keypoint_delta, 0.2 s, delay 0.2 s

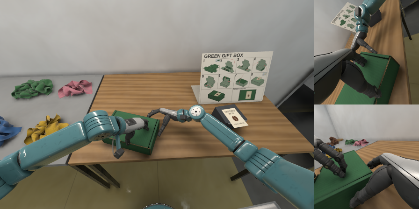R -19 527 351, -71 59 -40, -52 -5 85, 96, tips 15 -13 123, 21 97 126, 4 106 126. L -86 489 271, -4 100 7, -71 2 -70, 87, tips 15 3 125, 21 -101 126, 5 -96 126. Base. Head -8 47. Camera 1359, 0 73 68, 100 0 0

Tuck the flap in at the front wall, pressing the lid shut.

R500500500500500500499500500t500500500i500499501m500500499 L500488500496499493505500501t500504500i500500500m499496499 B500500500
